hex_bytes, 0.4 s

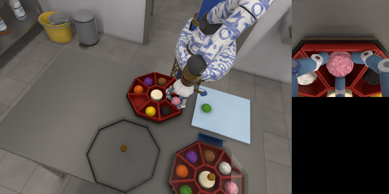R 200 722 478, -9 100 2, -75 -6 -65, 42, tips 0 -30 147, 25 14 146, -25 14 146. Base. Camera 757, 6 83 56, 100 -7 0

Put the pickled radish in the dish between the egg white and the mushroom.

7FE7FE80A800800800AC48007A881186282D8147BA835811800800800
